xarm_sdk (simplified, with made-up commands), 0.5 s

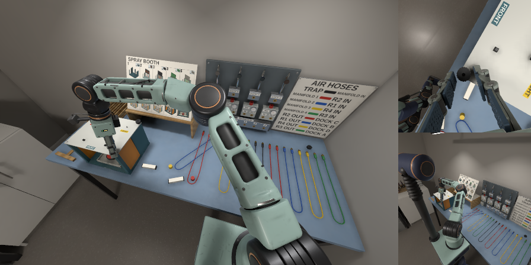R 238 604 219, -15 14 -98, 71 71 -1, 37. Base. Head 15 49. Camera -3 155 728, 64 18 -75, 27 -96 0
arm.set_servo_cartesian([237.8, 603.5, 218.6, -179.6, -11.6, 134.8])
arm.set_gripper_position(228)
base.move(0.0, 0.0, 0.0)
head.move(15.4, 48.6)

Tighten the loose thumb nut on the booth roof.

arm.set_servo_cartesian([232.0, 607.3, 217.2, -179.7, 0.3, 157.2])
base.move(-0.2, 0.0, 0.0)
